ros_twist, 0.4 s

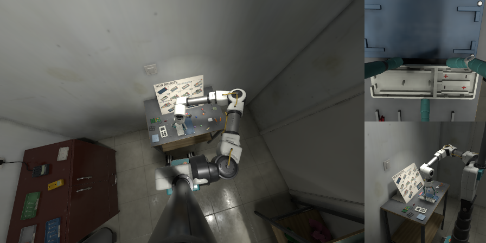R 403 -42 41, 0 0 -100, -92 38 0, 77, tips 0 -46 200, 37 22 200, -39 22 200. Base. Camera 48 -11 1073, 36 -5 -93, -14 -99 0

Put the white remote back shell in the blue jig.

twist: {linear: {x: 0.032, y: -0.137, z: -0.009}, angular: {x: -0.02, y: 0.00, z: -0.02}}
gripper: {position: 0.061}
thumb: {thumb_x: 0.000, thumb_y: 0.000, thumb_z: 0.000}
index: {index_x: 0.000, index_y: 0.000, index_z: 0.000}
middle: {middle_x: 0.000, middle_y: 0.000, middle_z: 0.000}
cmd_vel: {linear: {x: 0.000, y: 0.000}, angular: {z: 0.000}}
